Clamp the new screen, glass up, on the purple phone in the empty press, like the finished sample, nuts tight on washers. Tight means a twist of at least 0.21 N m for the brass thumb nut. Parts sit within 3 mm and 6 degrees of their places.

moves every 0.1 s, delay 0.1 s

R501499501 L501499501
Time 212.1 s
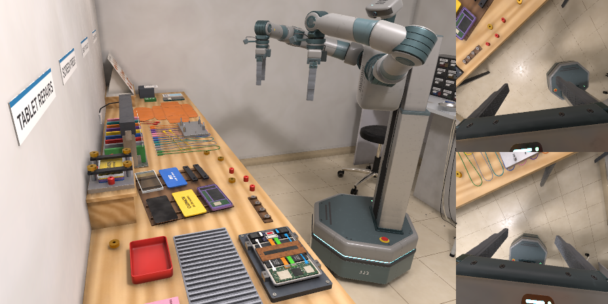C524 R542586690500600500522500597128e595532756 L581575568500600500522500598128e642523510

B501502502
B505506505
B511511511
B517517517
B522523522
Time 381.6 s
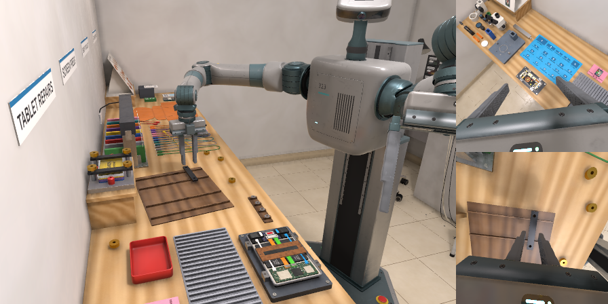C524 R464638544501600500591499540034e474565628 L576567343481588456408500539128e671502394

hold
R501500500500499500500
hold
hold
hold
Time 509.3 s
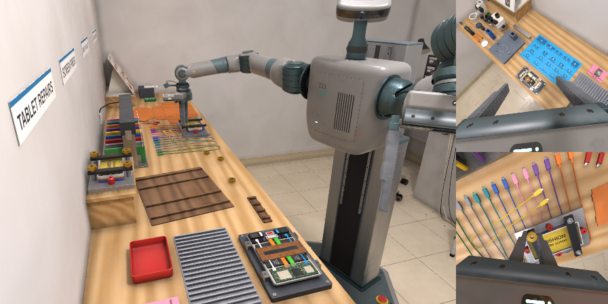C524 R443638668500600500526500596027e526558675 L576567343481588456408500539128e671502394

R501498499500569500500
R501499499500573500500e499500500
R501499499500575500500
R501499499500575500500e499502500
R501499499500575500500
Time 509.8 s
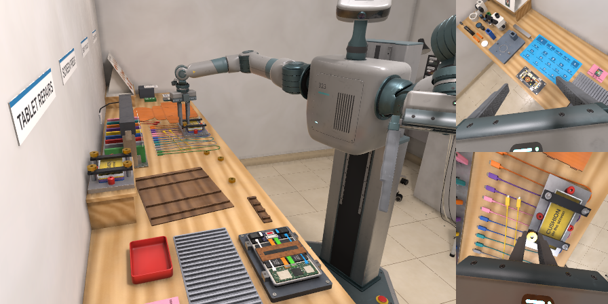C524 R443638668500600500587500550027e526558675 L576567343481588456408500539128e671502394

R501499499500575500500
R501499499500575500500e498501500
R501498499500575500500
R501498499500575500500
R501498499500575500500e499500500
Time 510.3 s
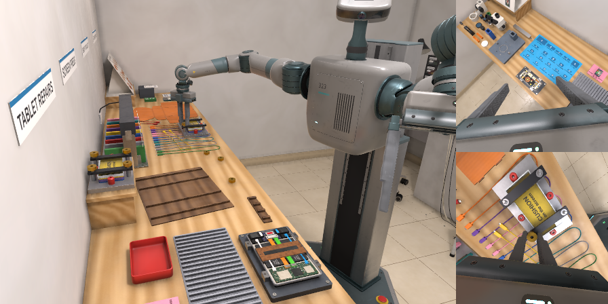C524 R443638668500600500583500444027e526558675 L576567343481588456408500539128e671502394

R501498499500575500500
R501498499500575500500
R501499499500575500500e499501500
R501499499500575500500
R501498499500575500500
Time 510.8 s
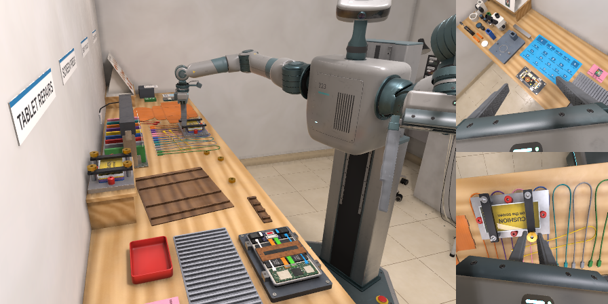C524 R442639668500600500506500400027e526557675 L576567343481588456408500539128e671502394

R501498499500575500500e499500500
R501498499500575500500
R501498499500572500500
R501498499500560500500e499501500
R501498499500545500500
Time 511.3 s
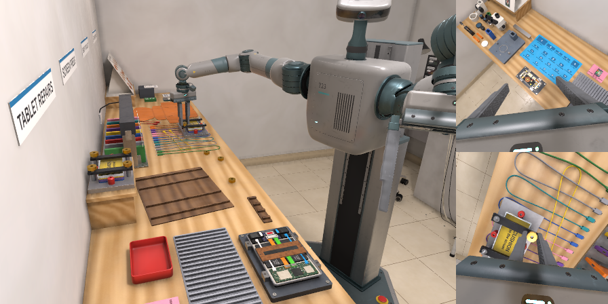C524 R442639668500600500413500450027e526557675 L576567343481588456408500539128e671502394

R501498499500534500500
R501498499500528500500
R501498499500526500500
R501498499500527500500
R501498499500539500500e499501500
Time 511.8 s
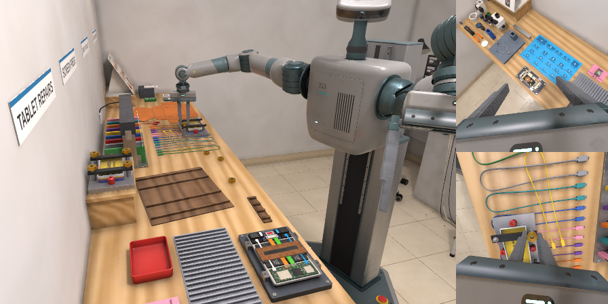C524 R443639668500600500400500500027e526557675 L576567343481588456408500539128e671502394

R501498499500554500500
R501498499500566500500
R501499499500570500500e497499499
R501498499500563500500
R501498499500552500510
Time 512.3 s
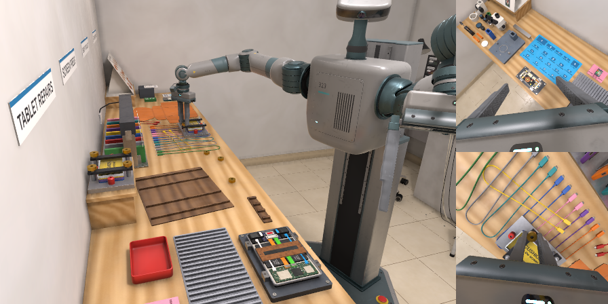C524 R443639668500600500424500565027e526556675 L576567343481588456408500539128e671502394

R501498499500536500509
R501499500500521500500
hold
hold
hold
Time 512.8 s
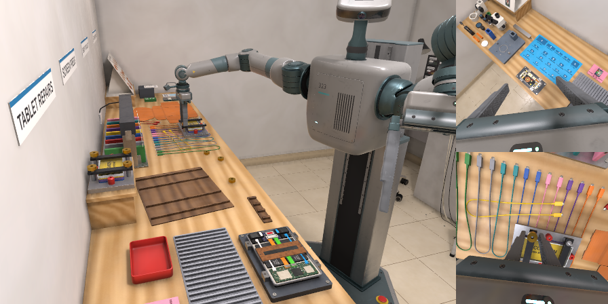C524 R442639667500600500464500593036e526556675 L576567343481588456408500539128e671502394

hold
hold
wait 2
R501498500500488500500e499503500
R501498500500473500500
R501499500500455500500
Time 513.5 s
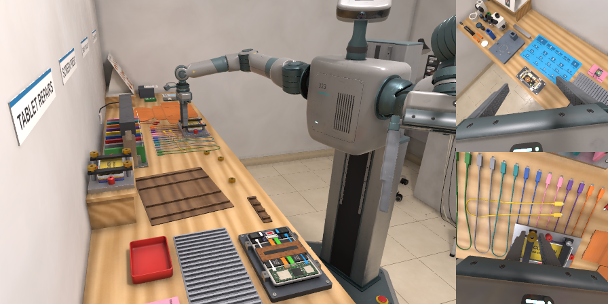C524 R442639668500600500459500591036e526556675 L576567343481588456408500539128e671502394

R501499500500441500500e499502500
R501499500500431500500
R501499500500427500500
R501498500500425500500e499502500
R501498499500425500500
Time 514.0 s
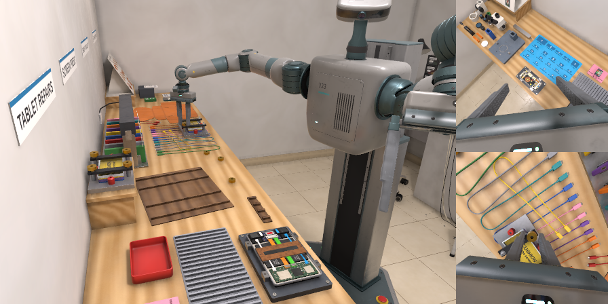C524 R442639668500600500409500541036e526556675 L576567343481588456408500539128e671502394

R501498499499424500500
R501499500499424500500e499502500
R501499500500424500500
R501499500500425500500e499504500
R501499500500425500500
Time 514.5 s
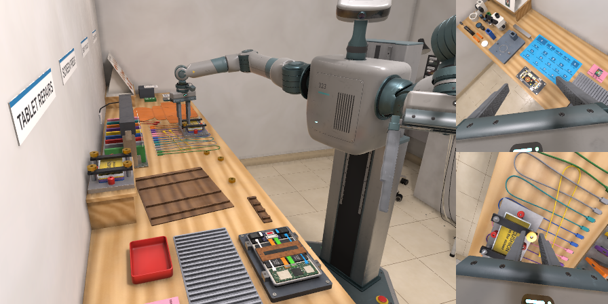C524 R442639668500600500424500435036e526557675 L576567343481588456408500539128e671502394

R501499500500425500500
R501499500499424500500e500501500
R501499500499424500500
R501499500499424500500
R501498500500425500500e501503501
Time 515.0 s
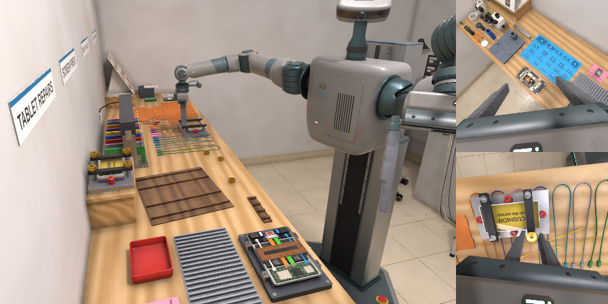C524 R442639668501600500517500401036e526557675 L576567343481588456408500539128e671502394

R501498500500425501500
R501498500500425501500
R502499501500424500500e499501500
R501499500500424500500
R501499500500424500500
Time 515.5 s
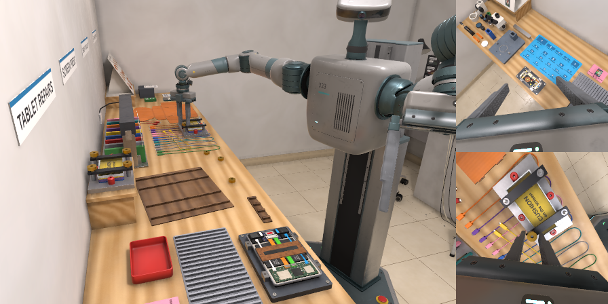C524 R442639668500600500593500463036e526558675 L576567343481588456408500539128e671502394

R501499500500425500500e498501500
R501499500500425500500
R501499500500426500500e499503500
R501499500500435500500
R501499500500446500485
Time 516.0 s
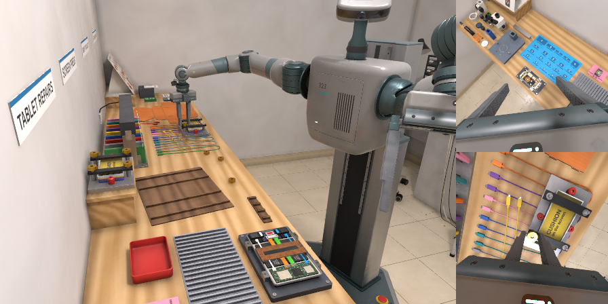C524 R442639668500600500580500560036e526558675 L576567343481588456408500539128e671502394

R501498500500464500500
R501498500500479500500
hold
hold
R501498499500499500492
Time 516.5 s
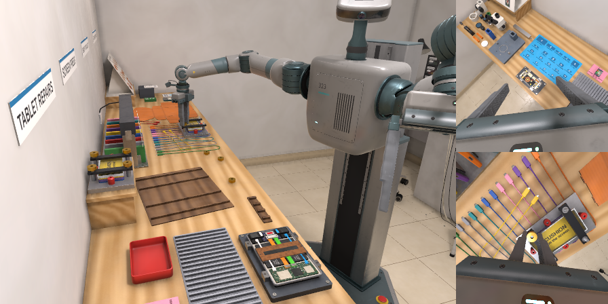C524 R443639668500600500550500587027e526558675 L576567343481588456408500539128e671502394

hold
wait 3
R501498499500512500500
R501498499500527500500e499502500
R501498499500546500500
R501498499500560500500
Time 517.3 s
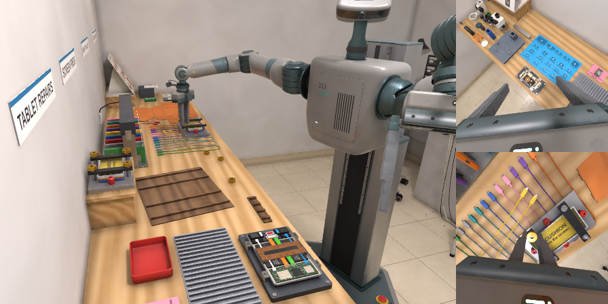C524 R443639668500600500558500582027e526558675 L576567343481588456408500539128e671502394

R501498499500569500500e499500500
R501498499500571500500
R501498499500560500500
R501498499500546500500
R501498499500534500500e499502500
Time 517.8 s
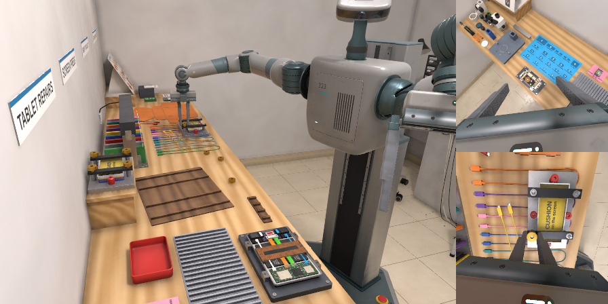C524 R443639668500600500599500511027e526558675 L576567343481588456408500539128e671502394

R501498499500528500500
R501498499500526500500
R501498499500527500500
R501498499500540500500
R501498499500555500500e499501500
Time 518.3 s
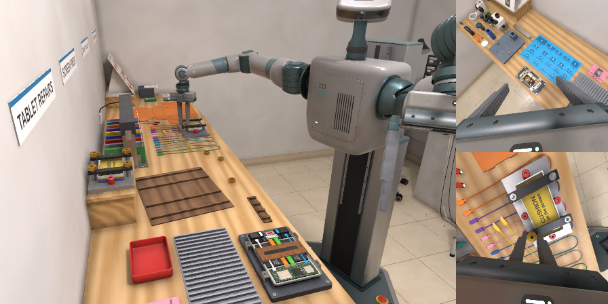C524 R443639668500600500595500468027e526558675 L576567343481588456408500539128e671502394

R501498499500566500500
R501498499500570500500
R501498499500559500500
R501498499500545500500e499501500
R501498499500534500500
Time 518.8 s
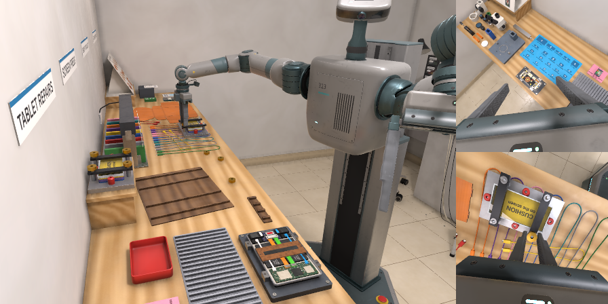C524 R443639668500600500550500413027e526557675 L576567343481588456408500539128e671502394

R501498499500528500500
R501498499500526500500
R501498499500528500500
R501498499500540500500e500500500
R501498499500552500500
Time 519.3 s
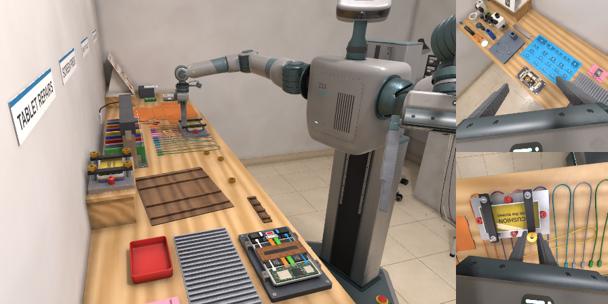C524 R443639668501600500502500400027e526557675 L576567343481588456408500539128e671502394

R501498499500551500500
R501498499500543500500
R501498499501533500500e500501500
R501498499501528500500
R501498499500526500500
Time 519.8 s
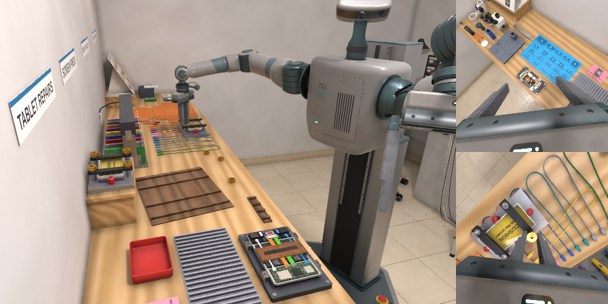C524 R443639668501600500445500417027e526557675 L576567343481588456408500539128e671502394

R501498499500528500500
R501498499500540500500e500501500
R501498499500552500500
R501498499500551500500
R501498500500543501500
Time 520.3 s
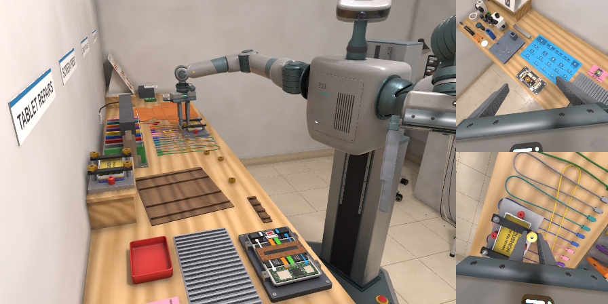C524 R443639668501600500413501450027e526557675 L576567343481588456408500539128e671502394

R501498500500533501500
R501498500500528500500e499502500
R501498500500495500500
hold
hold
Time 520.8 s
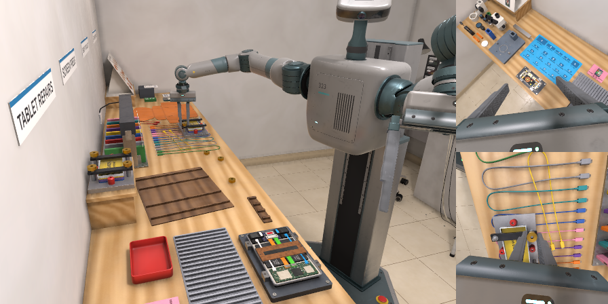C524 R443639668500600500400500491026e526557675 L576567343481588456408500539128e671502394

hold
hold
R501498500500501500500
R501498500500504500500
R501498500500509500500
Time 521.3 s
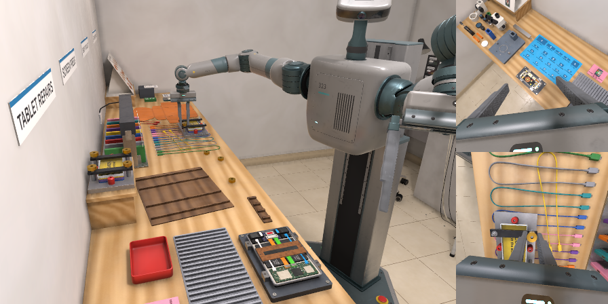C524 R443639668500600500402500479026e526557675 L576567343481588456408500539128e671502394

R501498500500512500500
R501498500500511500500
R501498500500509500500
R501498500500507500500
R501498500500506500500
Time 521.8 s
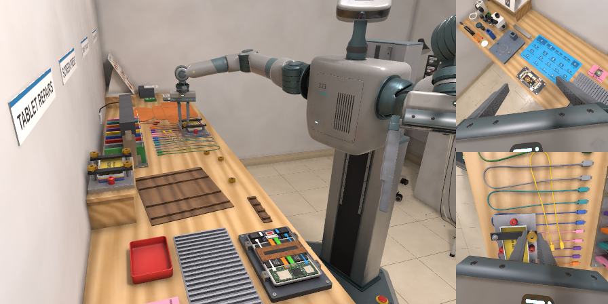C524 R443639668500600500401500490026e526557675 L576567343481588456408500539128e671502394

R501498500500505500500
R501498500500505500500
R501498500500505500500
R501498500500506500500
R501498500500506500500
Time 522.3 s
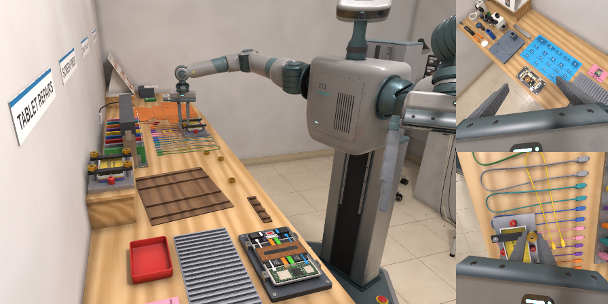C524 R443639668501600500400501497026e526556675 L576567343481588456408500539128e671502394

R501498500500506500500
R501498500500506500500
R501499500500500500500
hold
hold
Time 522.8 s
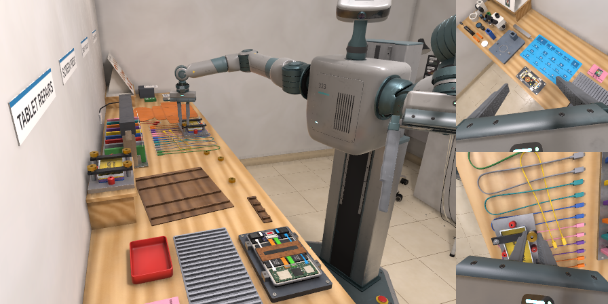C524 R443639668501600499400501503026e526556675 L576567343481588456408500539128e671502394

hold
hold
R501499500500499500510
hold
hold
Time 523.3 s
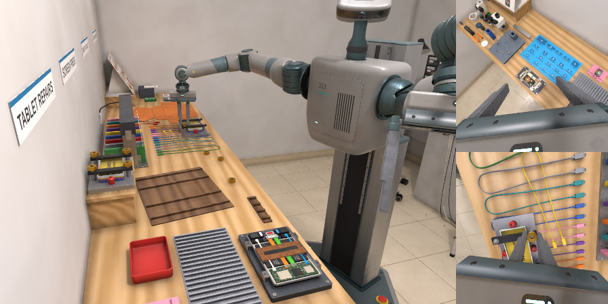C524 R442639668501600499400501502036e526556675 L576567343481588456408500539128e671502394

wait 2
R501496500
R501492500
R501486500
R502479500
R502475500
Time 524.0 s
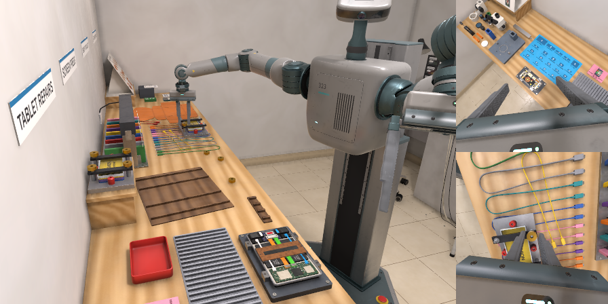C524 R442637668501600499400501501036e526556675 L576567343481588456408500539128e671502394

R501475500
R501479500
R501484499
R501489500
hold
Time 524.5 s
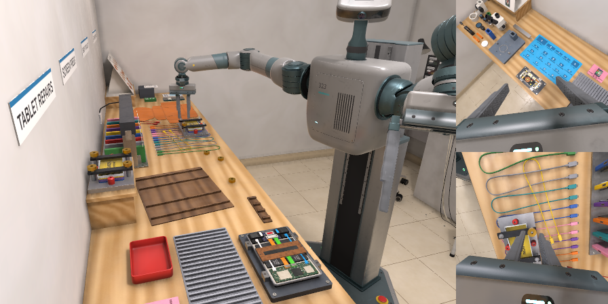C524 R443629668501600499400501501036e527555675 L576567343481588456408500539128e671502394

hold
hold
hold
B500500498
B499497489
B499493473
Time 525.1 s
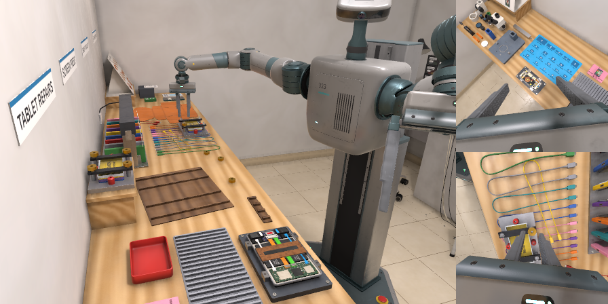C524 R443628668501600499400501501036e527555675 L576567343481588456408500540128e671502394

B498488456
B497485443
B496484437
B496484437
B497486444
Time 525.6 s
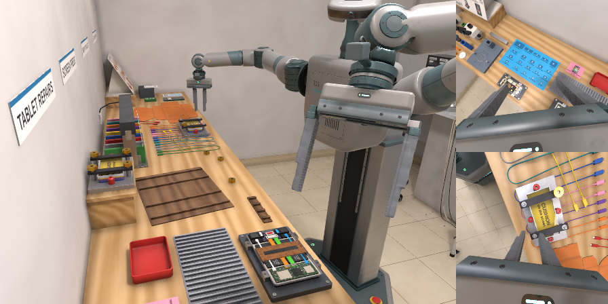C524 R465628701501600499402501518036e549555694 L541567359474588460416500555128e644502393

B498489456
B499493472
hold
hold
hold
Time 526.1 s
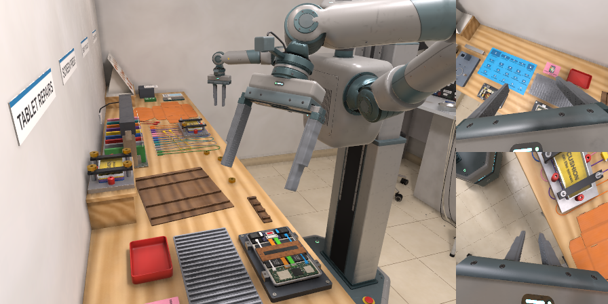C524 R487628726500600499405501532036e570555707 L515567376469588463424501565128e621502395

hold
hold
hold
hold
hold
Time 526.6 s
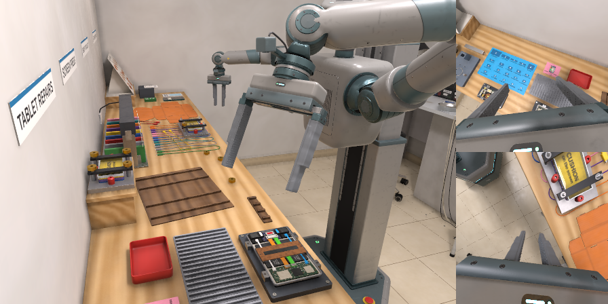C524 R487628725500600499405501531036e569555707 L516567375469588464424500565128e622502395

R501498495500498500506
R500499490500495500500
R500499483500490500500
R499499478500485500500
R499499474500481500500
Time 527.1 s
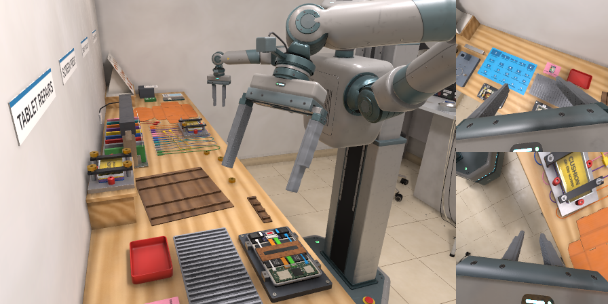C524 R486628723501600499404501527042e569555707 L516567375469588464424500565128e622502395

R498499472500478500500
R498499470500476500500
R498498469500475500500
R498498469500475500500
R498499469499475500500e498503500
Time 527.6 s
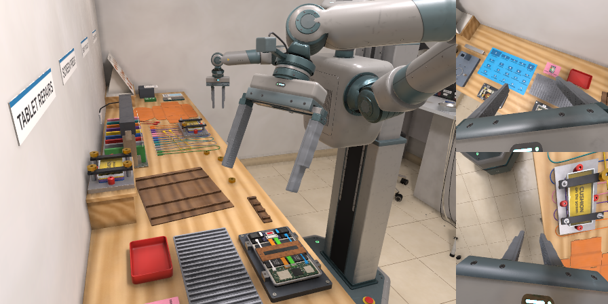C524 R485628712501600500400501498042e570554707 L516567375469588464424500565128e622502395

R498499470499475500500e497504500
R498499470499475500500
R498499470500475500500
R498499469500475500500
R499499469500475500500
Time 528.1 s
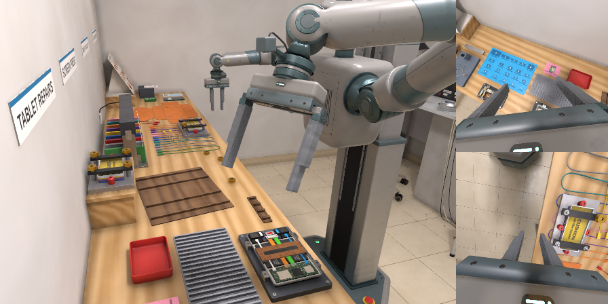C524 R485628701501600500405501468042e568555707 L516567375469588464424500565128e622502395

R498499469500475500500
R498499469499475500500
R498499469499475500500
R498499469499475500500
R499499470500475500500e489505499
